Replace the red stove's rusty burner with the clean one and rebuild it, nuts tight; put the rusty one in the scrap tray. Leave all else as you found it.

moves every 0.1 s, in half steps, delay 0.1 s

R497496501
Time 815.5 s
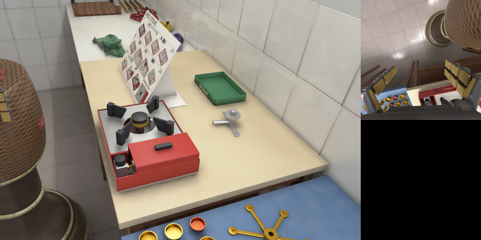C535 R399609376500600500483500599132e355464433

B504501500
B513504500
B523507500
B531509500
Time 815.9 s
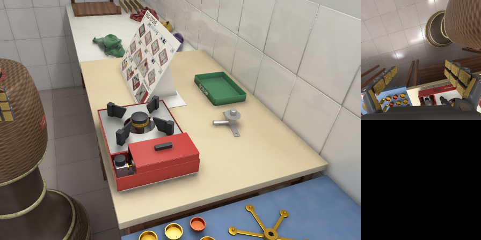C535 R403609378500600500483500599132e360464436

B532510500
B528509500
R496498500 B518506500
hold
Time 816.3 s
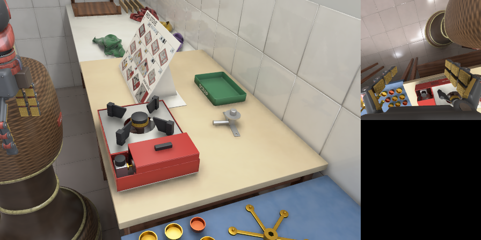C535 R415609384499600500483500599132e370464441

hold
hold
hold
hold
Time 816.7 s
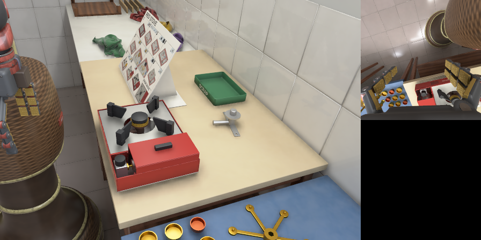C535 R414609384500600500483500599132e371464441

hold
hold
hold
hold
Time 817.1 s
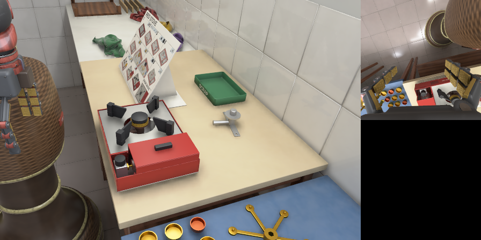C535 R415609384500600500483500599132e371464441

hold
R512498516500504500460
R528498532500508500460
R545496551500514500460
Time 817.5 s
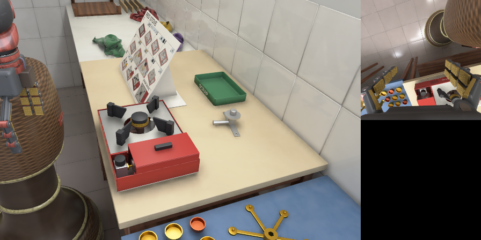C535 R417609387500600500486500599132e371464442

R557496564500518500500
R563496576501520498460
R562498582501522498460
R558498587501522498460
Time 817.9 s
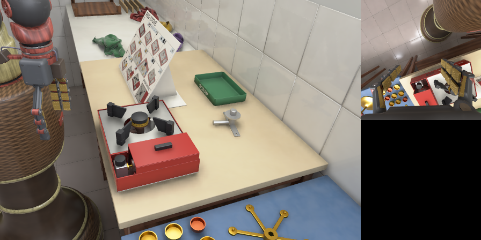C535 R430609401499600499501501600106e374464446

R555498590503522499460
R551496592503522497460
R548496595503522497460
R540496598502522496460
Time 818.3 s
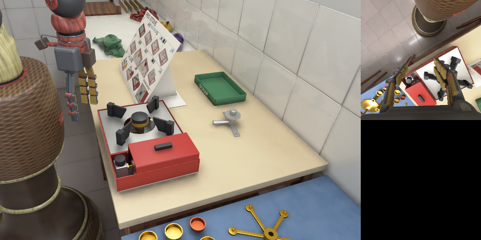C535 R442609420499600499517501599069e377464451

R534498600501522498467
R527498602503522499500
R526500601503520497500
R519512591503520497500
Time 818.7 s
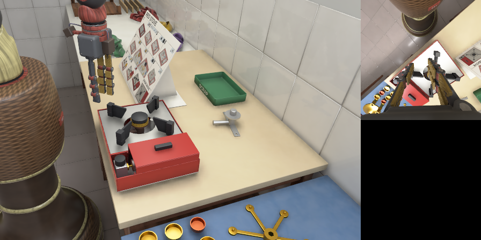C535 R448610441500600498532502595036e378464457

R515526574503516499500
R508534545504510500500
R503534519
R499522502
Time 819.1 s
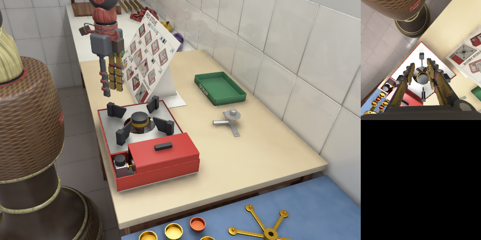C535 R451616452499600499540501592036e385466459

hold
hold
hold
hold
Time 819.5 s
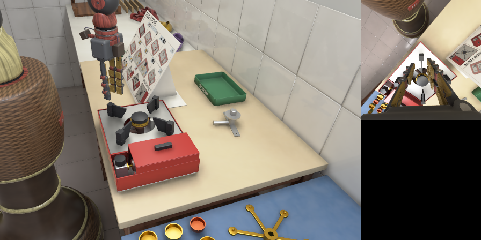C535 R451617452500600500539500592036e385466458

hold
R498496499
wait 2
R496496498
hold
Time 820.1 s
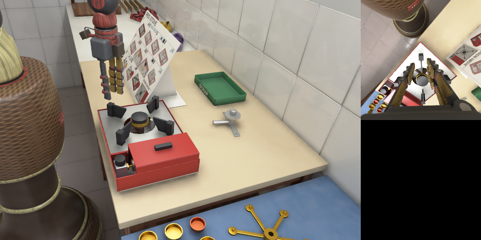C535 R451617452500600500539500592036e385466458

hold
R492514503
R488530508
R485546509500498500500
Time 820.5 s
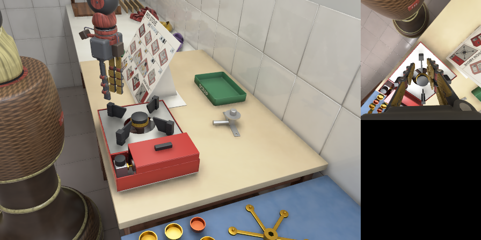C535 R450619452500600500539500592036e387467458

R489550506
R493546501
R496534500
R498516499
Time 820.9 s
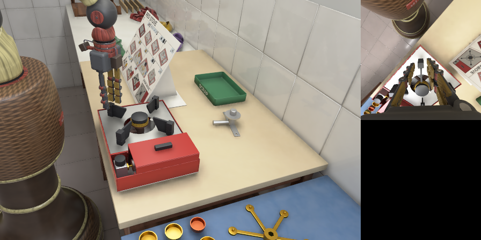C535 R448628453499600500539500592036e393470458

hold
hold
R496498498498500499473
R498498499
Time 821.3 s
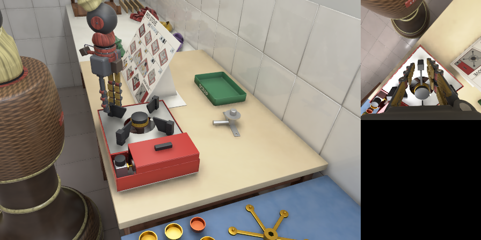C535 R448631453500600500539500592036e395472458

R498498499500500500500
hold
hold
hold
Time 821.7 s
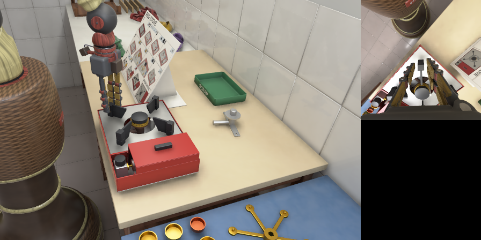C535 R448631453500600500539500592030e395472458

hold
hold
hold
hold
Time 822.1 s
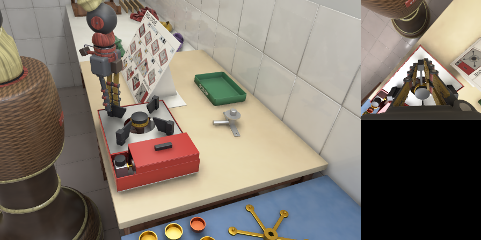C535 R448631453500600500539500592018e395472458

hold
hold
R497476501
R499456508
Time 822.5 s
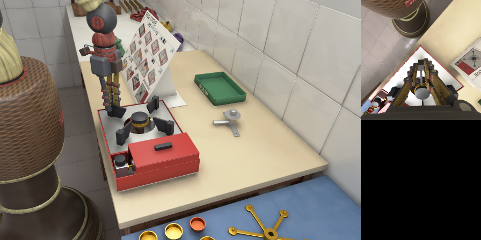C535 R448631453500600500539500592018e393471458

R500456539
R501470572
R503488597
R503500606
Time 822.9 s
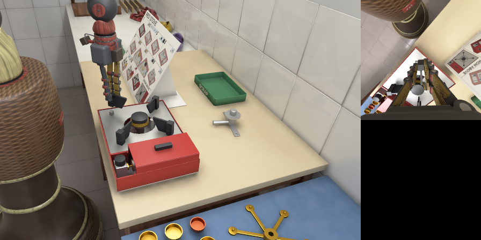C535 R448623463500600499539501592018e389468463

R503518597503502499500
R501532581
R499546556
R502554536
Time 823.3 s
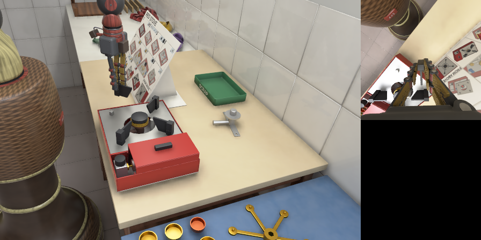C535 R449627481500600498539502592018e392470470

R499562517
R497562507
R499554502
R498542499
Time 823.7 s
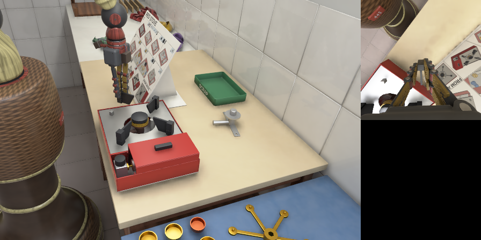C535 R449641486500600499539501592018e405479475

R497522497
hold
R499498497
hold
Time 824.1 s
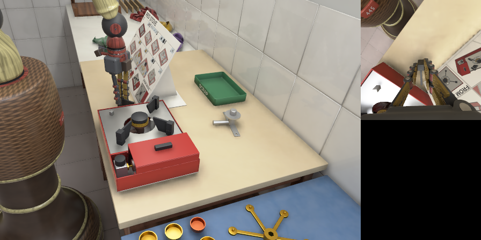C535 R449646486500600500539500592018e407481475

R498498499500500500512
hold
hold
R499498497
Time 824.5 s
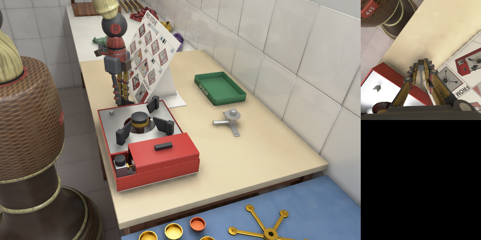C535 R449646486500600499539500592021e407481475

hold
hold
hold
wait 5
R497478497
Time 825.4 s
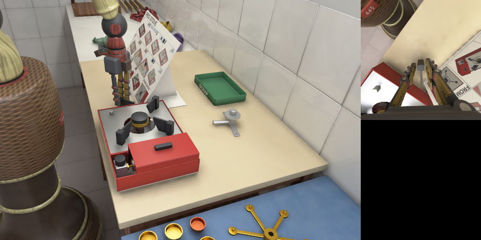C535 R449646486500600499540500592030e407481475

R498458495
R499434487
R496424474500500500491
R497424453
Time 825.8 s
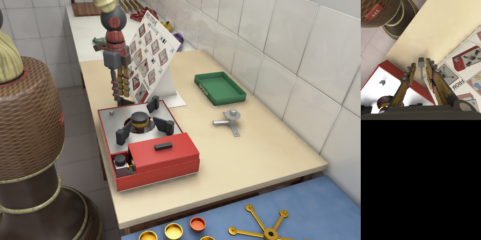C535 R449636485501600500539500592030e398474472

R496438430498500499500
R497460413499500497500
R496478404497500497500
R495490406497500497500
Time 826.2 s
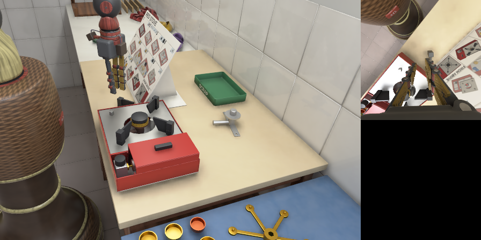C535 R448626473502600500539499592022e390469466

R496496415495498496500
R494500434
R495498456
R497498477
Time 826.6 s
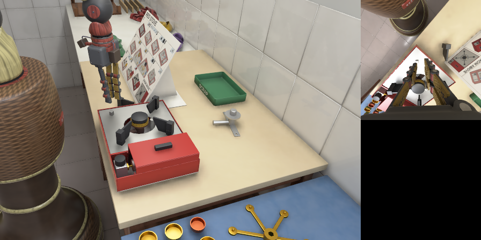C535 R448625456505600499538499592021e387468460

hold
hold
hold
hold
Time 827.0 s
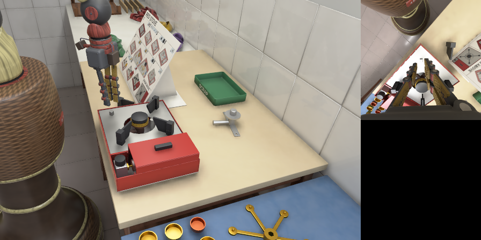C535 R448625453505600498538500592021e387468459

R498512499
R497528501
R497542501
R497546501
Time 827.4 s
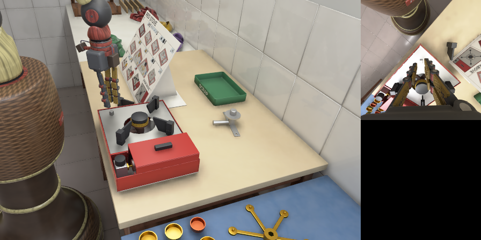C535 R448629453505600498538500592021e392471459

R498540499
R498530499
R498514499
hold
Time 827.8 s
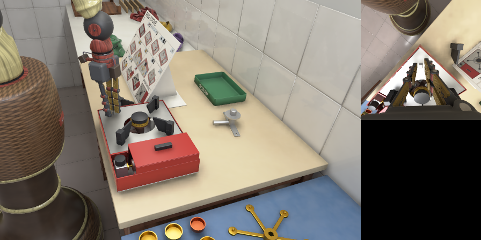C535 R448637454504600498538500592021e398474458

R496500498
R496500498500502500500
hold
R496500498500500500479
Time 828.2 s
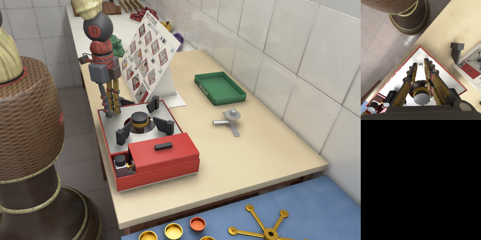C535 R448637453505600498539500592021e398474458

hold
hold
hold
hold
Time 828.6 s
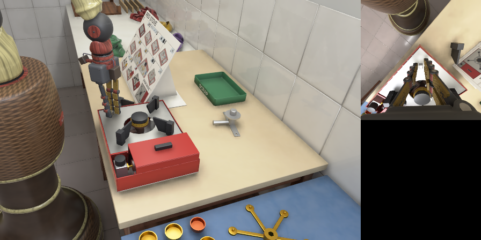C535 R448638453505600498539500592012e398475458

R498498499
hold
hold
hold
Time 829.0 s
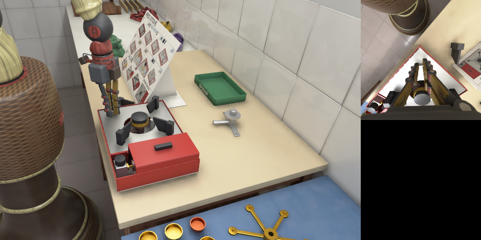C535 R448638453505600498539500592012e398475458

hold
R498486499
R498474499
R498456499
